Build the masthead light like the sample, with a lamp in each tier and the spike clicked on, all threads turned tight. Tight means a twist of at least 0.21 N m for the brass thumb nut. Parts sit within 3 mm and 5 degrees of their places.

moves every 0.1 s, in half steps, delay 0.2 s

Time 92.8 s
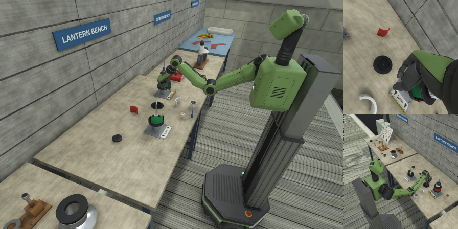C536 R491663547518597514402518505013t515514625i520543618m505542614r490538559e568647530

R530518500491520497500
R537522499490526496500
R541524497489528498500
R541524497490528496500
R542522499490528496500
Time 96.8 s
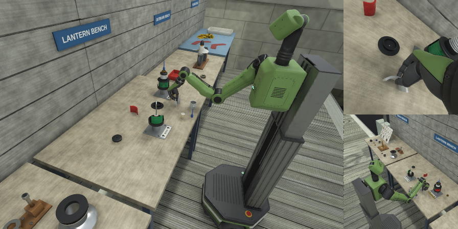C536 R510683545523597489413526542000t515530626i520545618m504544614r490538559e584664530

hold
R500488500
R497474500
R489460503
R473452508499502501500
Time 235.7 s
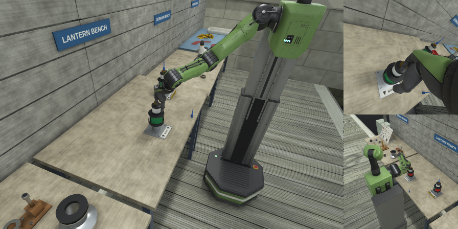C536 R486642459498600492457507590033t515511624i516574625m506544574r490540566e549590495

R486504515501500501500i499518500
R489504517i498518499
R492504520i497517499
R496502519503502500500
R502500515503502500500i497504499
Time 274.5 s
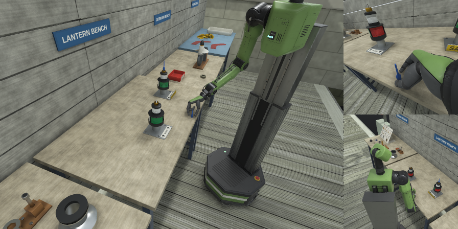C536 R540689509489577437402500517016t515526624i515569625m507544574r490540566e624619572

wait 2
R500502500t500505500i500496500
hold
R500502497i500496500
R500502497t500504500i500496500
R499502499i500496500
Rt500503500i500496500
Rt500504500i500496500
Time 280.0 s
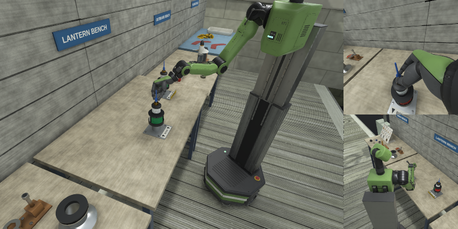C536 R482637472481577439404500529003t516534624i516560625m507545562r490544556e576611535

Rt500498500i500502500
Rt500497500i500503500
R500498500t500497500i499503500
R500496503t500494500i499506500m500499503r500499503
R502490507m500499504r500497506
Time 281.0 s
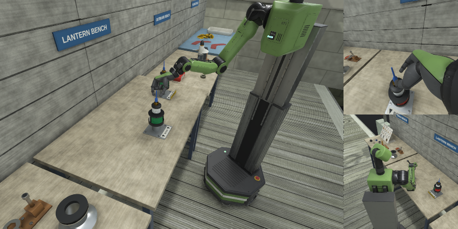C536 R483632477480578440405499532015t515526624i515569625m506543571r490540564e576612538

R508478515m500500502
hold
Rm500501501
R501500499m500501501
hold
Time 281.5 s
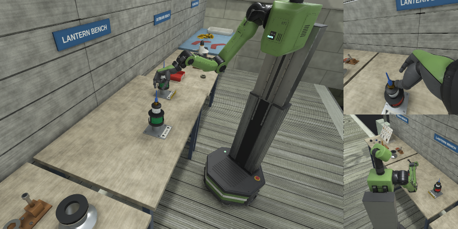C536 R485625482477578442406497533015t515525624i515569625m506543573r490540566e577612543

Ri500501500
Rt515505500i500511501m500500505r500500501
Rt538523493i501535497m498511532r500499516
Rt549543478i504556485m497554551r497525547
Rt534557462i508558473m498597528r493577547
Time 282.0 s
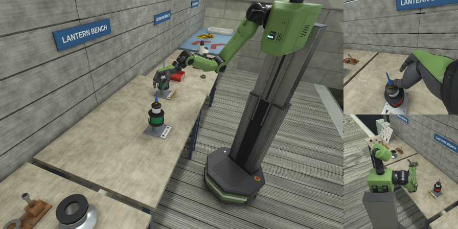C536 R485625482477578442406497533017t525528625i515576626m506543578r490540567e577612543

Rt502558456i509533480m500595492r493597516
Ri507514488r496577481
Rt487516488i504506493m501518485
Rt492504499i502505495m501505495
R499500499
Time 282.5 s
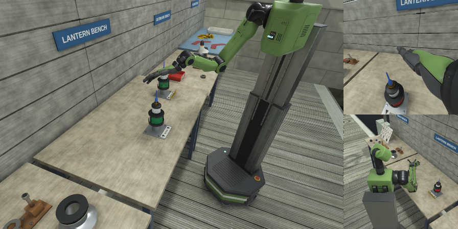C536 R485625482477578442406497533028t560602575i525639601m504651605r483639603e577612543

R497504494504494504500t498501500
R494506489509488508500
R491510483516482512500
R488512478520476516500
R486512476522476518500
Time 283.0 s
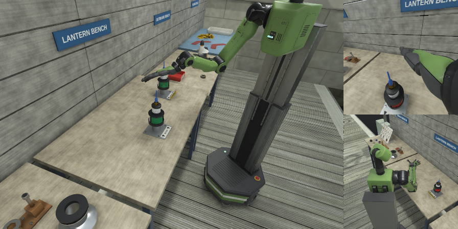C536 R484627480478580444404492527030t555604575i527643597m505654602r483644598e577612542

R485512478522476518500
R487512479522476518500
R489512479523476519500
R489512479523478519500
R488512481523478519500
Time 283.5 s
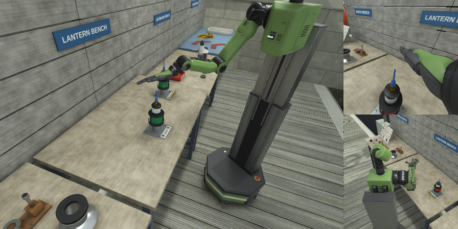C536 R480630475476586455403475504030t555604575i527643597m505654602r483644598e575611537

R487510479522478520500
R489510479522480520500
R491510481522480520500
R491510481522480520500
R491516483519484518500
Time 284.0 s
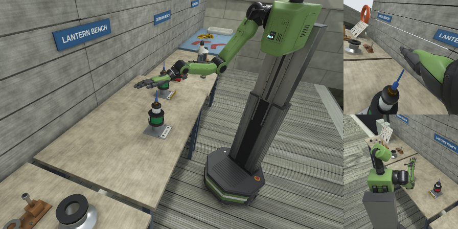C536 R477633470468589469411460477030t555604575i527643597m505654602r483644598e574610532

R492524488515488514500
R497530492507492507500
R500530497
R500526500
R500518500500500500500
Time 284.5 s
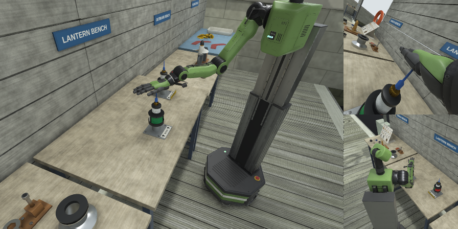C536 R474640466459588478422453458030t555604575i527643597m505654602r483644598e574609529

R500512500
R500510500
R500510500
R501510499
R500512500
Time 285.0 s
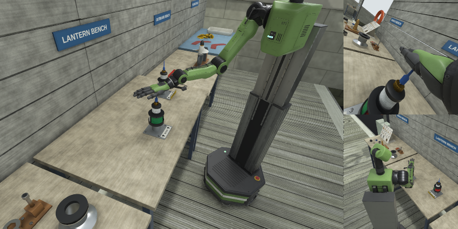C536 R474644466459588477422453458030t555604575i527643597m505654602r483644598e574608529

R501514501
hold
hold
R499514501
hold
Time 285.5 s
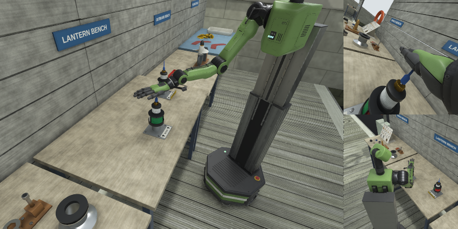C536 R475644466459588477422453458030t555604575i527643597m505654602r483644598e574608528

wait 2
R502518504
R502520504
R500522506
R500524506
R500524506
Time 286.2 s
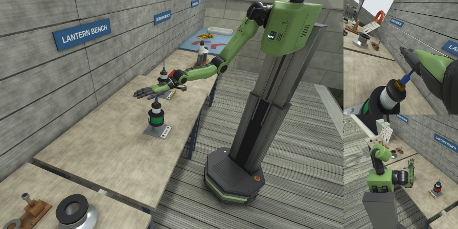C536 R474644466459588477422453458030t555604575i527643597m505654602r483644598e574608528

hold
hold
R499528504
R499532507
R499534507
R499534507
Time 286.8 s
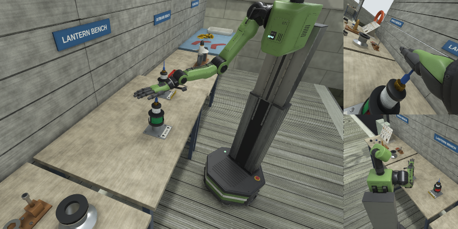C536 R475644466458588477422453458030t555604575i527643597m505654602r483644598e573608528

hold
R500534508
hold
hold
R499522507
R500510506
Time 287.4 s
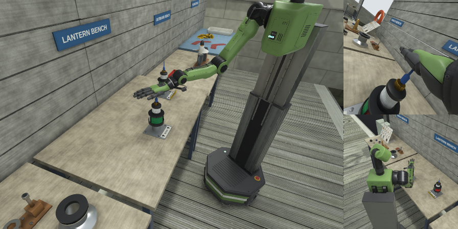C536 R474645466459588478422453458030t555604575i527643597m505654602r483644598e573608528

R500496503
R500484500499502499500
R501480501500504489500
R503484500499508480500
R506486500502510474500
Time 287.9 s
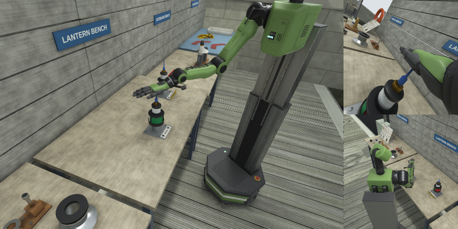C536 R474643467460589479421455458030t555604575i527643597m505654602r483644598e573608529

R507486501502512472500
R510482504503514470500
R512480508503514470500
R515476511503516470500
R515476511505516472500
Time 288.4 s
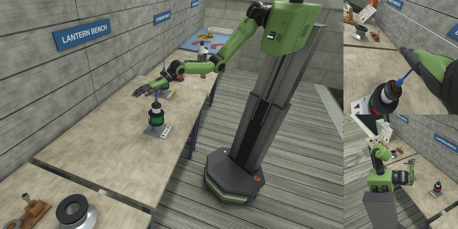C536 R477638468482597484408478468030t555604575i527643597m505654602r483644598e569604526

R513478509505512477500
R512482508504510481500
R509490505
hold
hold
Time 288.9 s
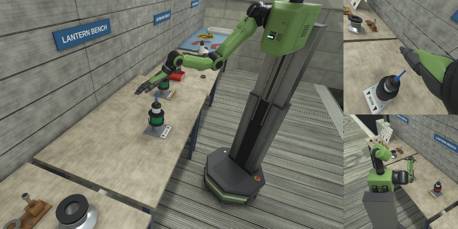C536 R481633471502599488402499479030t555604575i527643597m505654602r483644598e564600523

hold
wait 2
Rt503498501i499499502m500499501
Rt519481511i496491510m499477517r500492508
Rt522452529i492477519m499429522r502451523
Rt500425543i491468522m501400488r505409504
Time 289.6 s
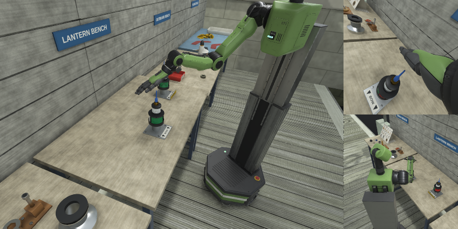C536 R481633471502599488402500479030t556604575i526643598m505653602r483644598e564600523

Rt456412538i493473515m502421458r507412463
Rt441430520m503465457r506451447
Rt459459503i499494503m501493479
Rt484482497m500498493
Rt492494498m500500495
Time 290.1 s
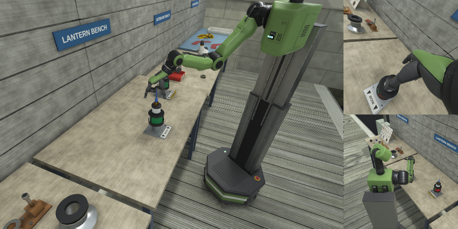C536 R481633471502599488402500479062t528498626i515607623m506544581r490541572e564600523

Rr500500499
Ri500497501
Rt499508501i500485502
R500502500t500516501i500483501
Rt500515501i500487500
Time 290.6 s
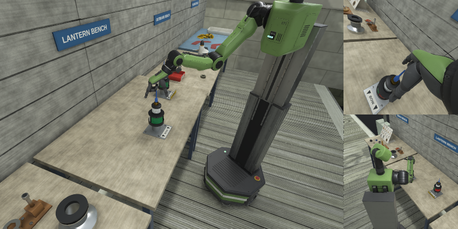C536 R481633471502599488402500479070t515488623i515603624m506544575r490541566e564600523

R501504499t500512500i500489500
R501506499t499513500i499487500
R500506500t500514500i500488500
R500506500t500511500i500489500
R500508500t500509500i500495500
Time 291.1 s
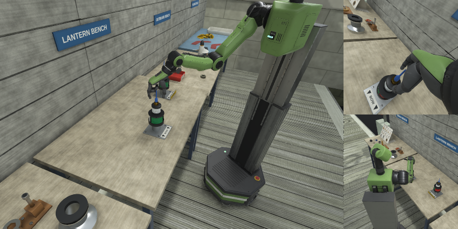C536 R481634471502599488402500479035t515511624i515578625m506544575r490541566e565600523

R500510500t500498500i500499500
R500508500t501513497i502484496m500500498r500500498
R500506500t500503500i500498500m501500500r500499500
R500504500t501514497i501488497m500500499r500500499
Rt500497501i499507502m500500501r500500501
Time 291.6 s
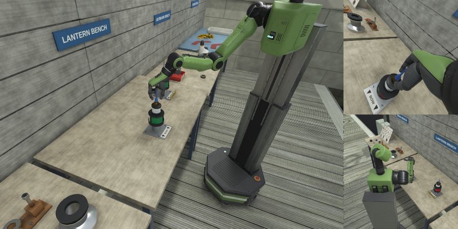C536 R481636471502599488402500479020t515521624i516569625m506544574r490541566e565600523

R501502499t499496501i499506501
hold
R500500500
Rt500502500i499500500
Rt500507500i500496500
R500500500t500506500
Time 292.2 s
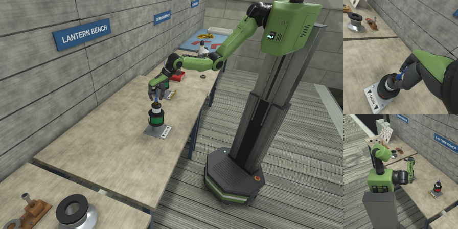C536 R481637471502599488402500479018t515523624i515570625m506544574r490540566e565600523

Rt500505500i500495500
Rt500504500i500495500
Rt500504500i500495500
Rt500504500i500495500
Rt500499500i501495500
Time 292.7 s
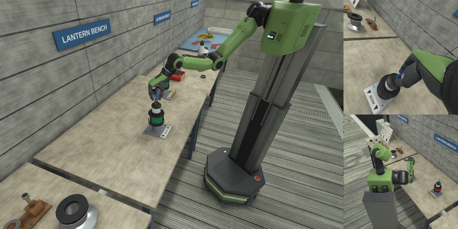C536 R481637471502599488402500479008t515531624i515565625m506544574r490540566e565600523

Rt500499500i501495500
Rt500505499i500496499
Rt501511497i501492497m500500498r500500498
Rt501516495i502487495m500500497r500500497
Ri502487495m500500497r500500497
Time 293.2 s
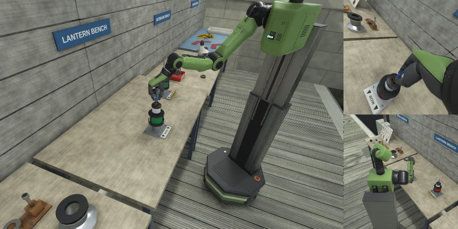C536 R481637471502599488402500479004t515532625i516560626m506544574r490540566e565600523

Ri502486495m500500497r500500497
R500502500m500500497r500500497
Rm500500497r500500497
Rm500500497r500500497
R500504500
Rm500500497r500501497
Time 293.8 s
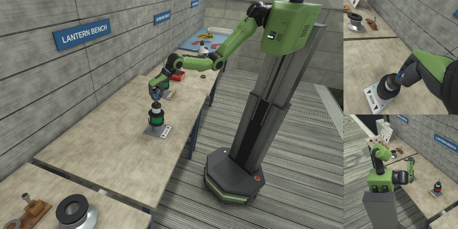C536 R481637471502599488402500479003t515534624i516559625m506544569r490540561e565600523

hold
R500502500501500499500i502487495m500500497
Rr500501499
hold
Rm500501499r499501499
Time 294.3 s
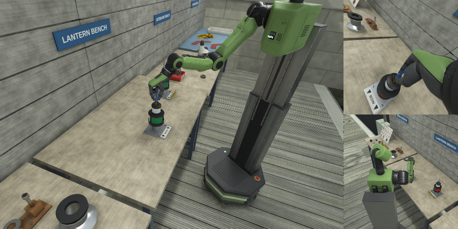C536 R481637471502599488402500479003t515534624i516559625m507544565r490541557e565600523

R500500500
R500498500
R500496500
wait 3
Rt501510497i502490497
R500496500t500503499i500497499
Rt500499500i500501500
R499496501t500498500i500502500
R500496503t500497500i500503500
R500496503t500496500i499504500m500500501r500500501
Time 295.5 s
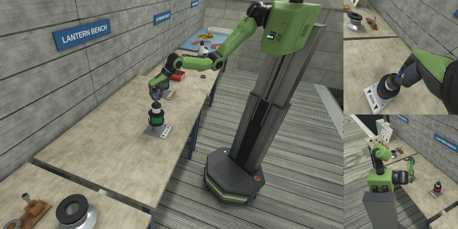C536 R481637471503599488402500479005t515532624i515561625m507545563r489543556e565600523

R499494510501500501500t500493500i499507500m500501503r500498505
R496488519503502503500t500495500m500499507r501499505
R494482533504504501500m500499504r501499505
R489476547506506503500m500499506r500499505
R485478563509506505500m500499504r500499505
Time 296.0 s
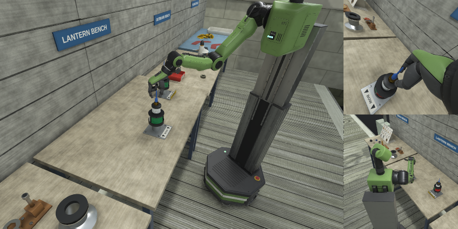C536 R480634474501599489402499480016t515525624i515568625m507544568r490541560e565600524

R485482571509508505500
R488486563509506505500m499500502
R493490546507504504500m499500502
R497496524
hold
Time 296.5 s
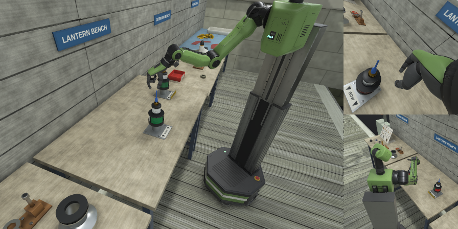C536 R477629489497600496401496485017t515525624i515569625m507543573r490540566e563601533

hold
hold
hold
hold
hold
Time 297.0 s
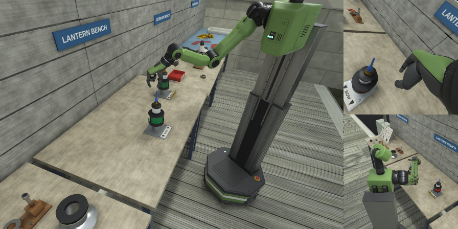C536 R477629492496600498401496486017t515525624i515569625m506543574r490540566e563602535

hold
hold
hold
hold
hold
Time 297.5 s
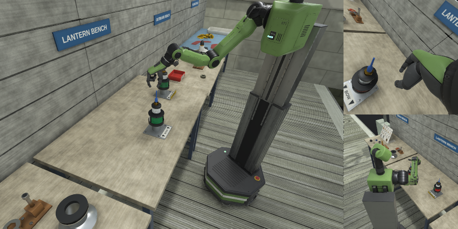C536 R477629492496600498401496486017t515525624i515569625m506543574r490540566e563602535

done
